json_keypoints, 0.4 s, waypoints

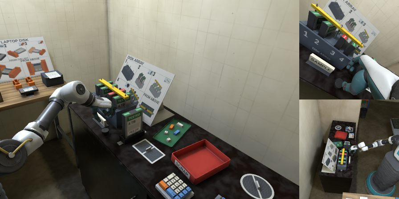R 473 -453 99, 11 -6 -99, 85 -50 13, 42, tips 15 18 124, 23 75 125, 6 76 125, -10 41 66, -21 39 59. Base. Camera -205 -880 638, 84 26 -48, 32 -94 6
{"arm": {"points": [459.6, -445.6, 217.6, 446.6, -437.6, 94.6, 499.6, -468.8, 102.6], "thumb": [14.6, 18.5, 123.9], "index": [23.4, 75.2, 124.8], "middle": [6.1, 75.7, 125.0], "ring": [-9.8, 40.6, 65.6], "little": [-21.2, 38.8, 59.3]}, "base": [0.0, 0.0, 0.000]}

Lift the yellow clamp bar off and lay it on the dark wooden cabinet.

{"arm": {"points": [481.4, -421.8, 300.4, 492.1, -426.4, 176.9, 542.5, -456.2, 198.2], "thumb": [14.7, 18.6, 123.9], "index": [24.2, 75.8, 124.8], "middle": [6.1, 75.5, 124.9], "ring": [-9.8, 40.6, 65.8], "little": [-21.5, 38.8, 58.7]}, "base": [0.3, 0.0, 0.000]}
